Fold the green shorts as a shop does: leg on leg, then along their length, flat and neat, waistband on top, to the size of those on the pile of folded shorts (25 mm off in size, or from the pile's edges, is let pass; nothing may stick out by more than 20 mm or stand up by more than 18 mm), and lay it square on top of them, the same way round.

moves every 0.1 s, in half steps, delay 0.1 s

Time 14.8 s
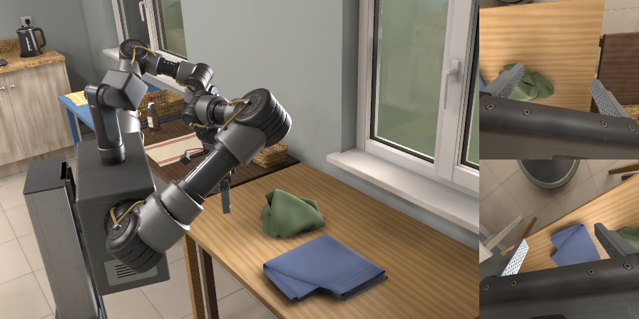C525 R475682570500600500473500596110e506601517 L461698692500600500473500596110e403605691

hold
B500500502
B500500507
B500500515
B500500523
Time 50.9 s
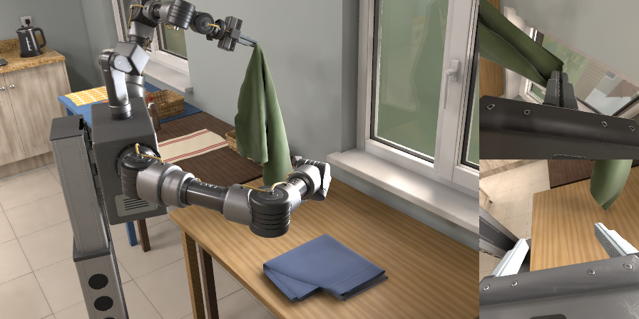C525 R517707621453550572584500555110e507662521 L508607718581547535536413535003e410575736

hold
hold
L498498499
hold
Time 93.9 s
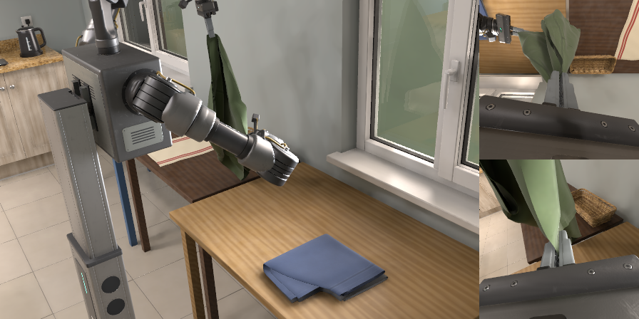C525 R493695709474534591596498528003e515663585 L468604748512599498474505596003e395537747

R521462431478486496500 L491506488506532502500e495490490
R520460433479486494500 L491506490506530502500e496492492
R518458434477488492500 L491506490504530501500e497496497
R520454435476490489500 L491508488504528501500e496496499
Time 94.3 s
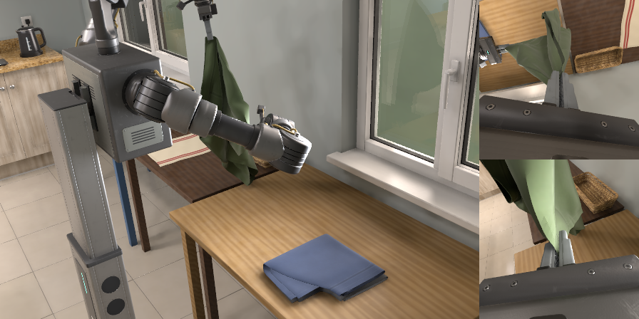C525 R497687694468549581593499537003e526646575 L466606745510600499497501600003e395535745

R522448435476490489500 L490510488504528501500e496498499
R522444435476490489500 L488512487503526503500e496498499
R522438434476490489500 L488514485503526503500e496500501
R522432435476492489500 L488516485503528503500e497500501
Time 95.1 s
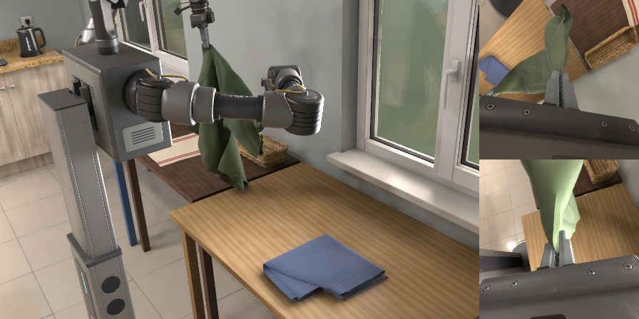C525 R505663670470576558588498547003e534614568 L462613740507600500534497594003e393536746

R513430460476492491500 L489518490503526503500
R511430466476492489500 L491518490503526503500
R508430471477494487500e496408528 L490518488501526503500
R507432475475496487500e492396527 L489518490501524503500
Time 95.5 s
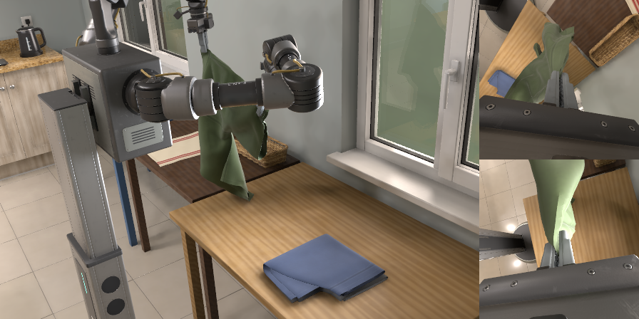C525 R508652663473584546586499551003e534603570 L461616738505600501548497588003e394537747

R505432476475496487500e484386526 L488518491499524502500
R505432476477498487500e475382523 L490520492499524502500
R505432476478498485500e467380520 L491520490499524502500
R504434478478498485500e458380523 L491520490501522503500
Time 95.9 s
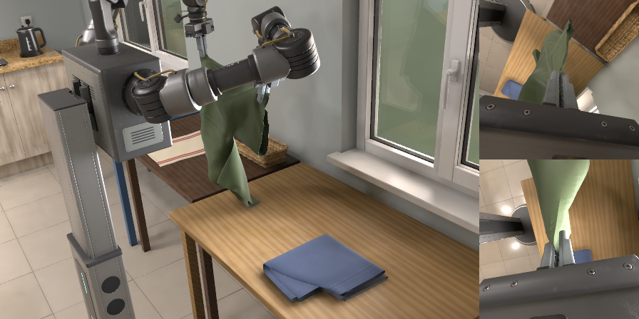C525 R509639658481593532585500552003e531582574 L459620736504600500562498579003e394538748

R502436477477498487500e451386524 L491520490501522503500
R501434479477498487500e444390524 L493520491499522502500
R500436483479498488500e442400525 L492520493499522502500
R500440487481498487500e441410527 L491520495499520502500
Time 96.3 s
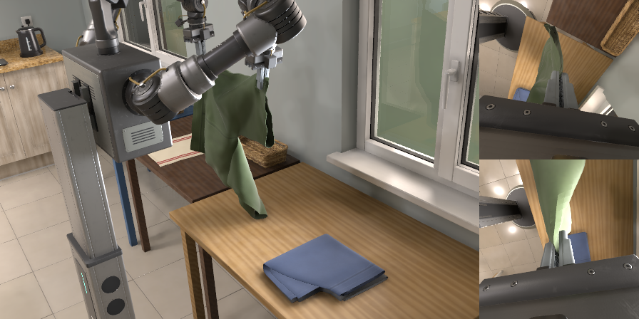C525 R510626654489598518584500554003e522559579 L457624735502600500573498569003e395540749

R498446487483498489500e441420527 L493518495501518503500
R500452489484498490500e442430525 L496516494501516503500
R499460491486500491500e442438524 L496514494501514503500
R498466493488500491500e445448522 L498512495500512500500
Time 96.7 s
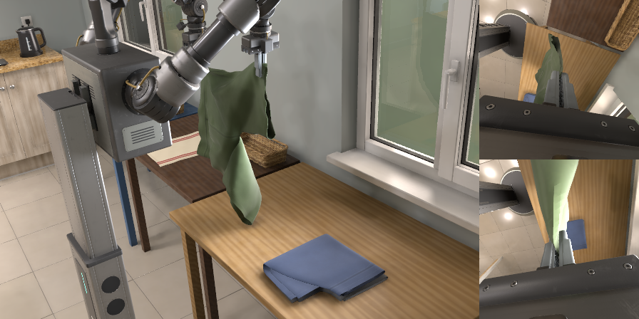C525 R510616652496600506584500555003e511543583 L456628734500600500580500559003e396540750

R498472495491500495500e455460518 L497506497500508500500
R499480497493498495500e467472514 L496504499500506500500
R499488497e482484508 L498502499
R501496498498500499500e492494504
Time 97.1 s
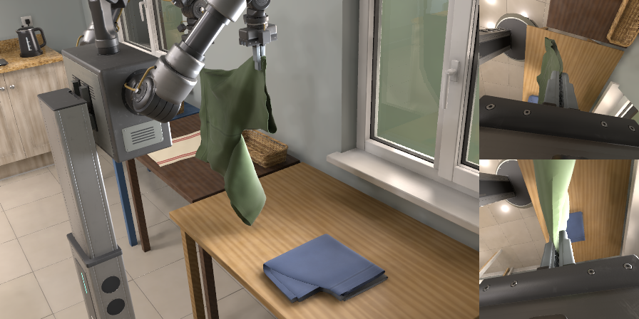C525 R509611651500600500584500555003e501534587 L456629733500600500584500555003e397541750

hold
hold
hold
hold
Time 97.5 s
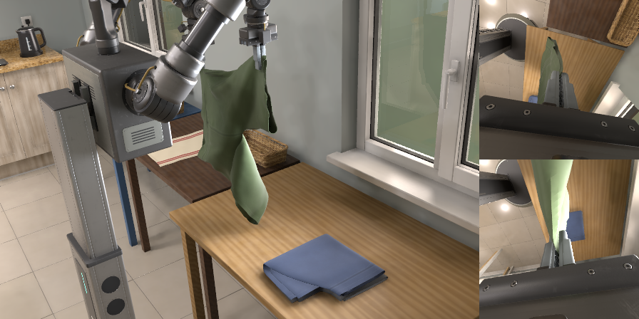C525 R510611651500600500584500555003e501534587 L456630733500600500584500555003e397541750

hold
hold
hold
hold
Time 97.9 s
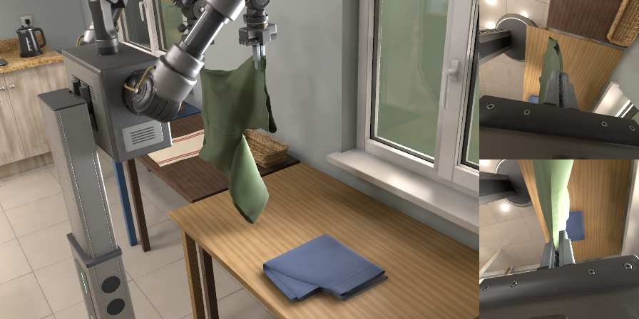C525 R509611651500600500584500555003e501534587 L456630733500600500584500555003e397541750

hold
hold
hold
hold
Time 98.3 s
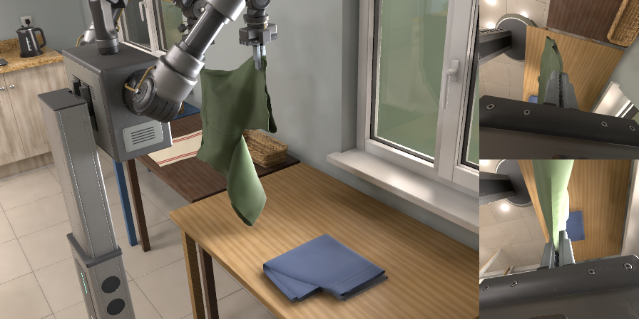C525 R509611651500600500584500555003e501534587 L456630733500600500584500555003e397541750

hold
hold
hold
hold
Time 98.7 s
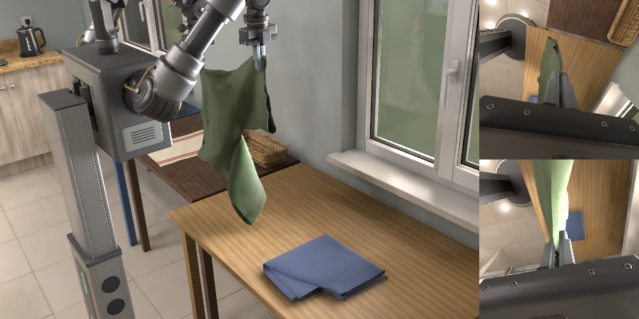C525 R509611651500600500584500555003e501534587 L456630733500600500584500555003e397541750

hold
hold
hold
hold
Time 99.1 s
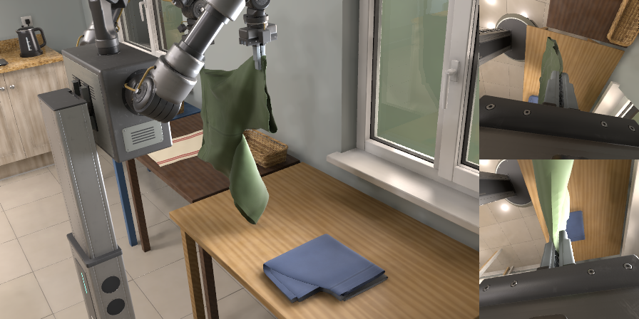C525 R509611651500600500584500555003e501534587 L456630733500600500584500555003e397541750

hold
hold
hold
hold
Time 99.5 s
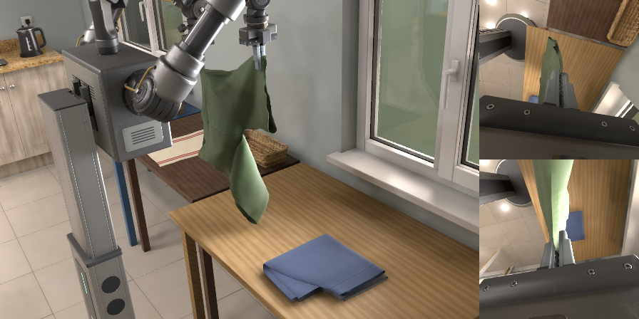C525 R509611651500600500584500555003e501534587 L456630733500600500584500555003e397541750

hold
hold
hold
hold
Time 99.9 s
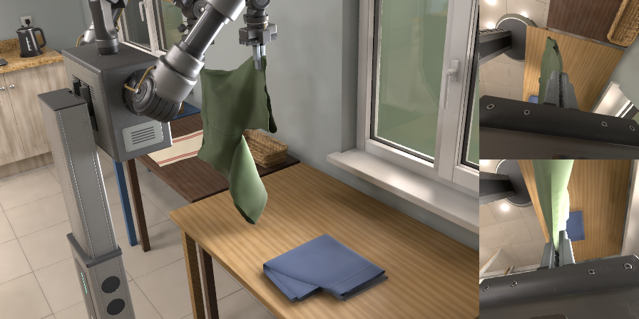C525 R509611651500600500584500555003e501534587 L456630733500600500584500555003e397541750

hold
hold
hold
hold
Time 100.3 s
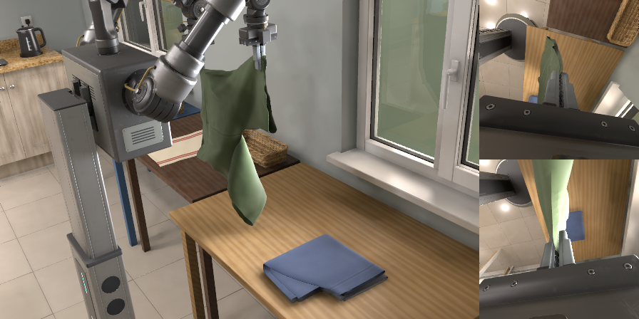C525 R509611651500600500584500555003e501534587 L456630733500600500584500555003e397541750

hold
hold
hold
hold
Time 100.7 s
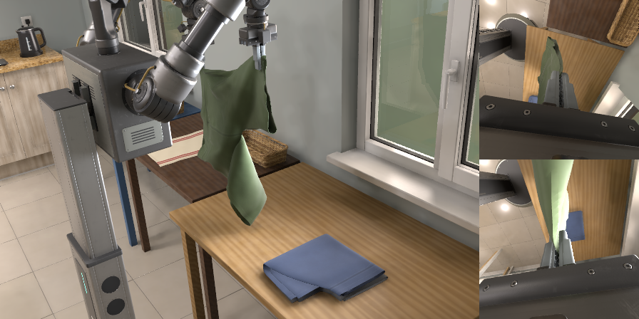C525 R509611651500600500584500555003e501534587 L456630733500600500584500555003e397541750

hold
hold
hold
hold
hold
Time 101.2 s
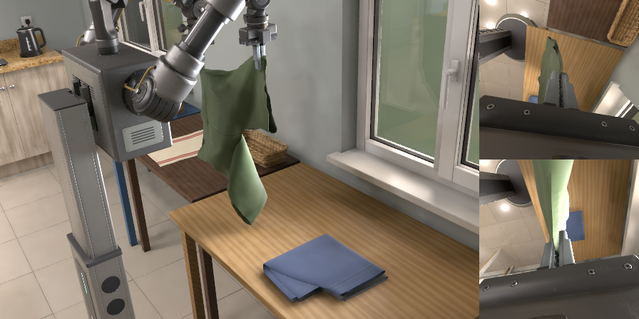C525 R509611651500600500584500555003e501534587 L456630733500600500584500555003e397541750

hold
hold
hold
hold
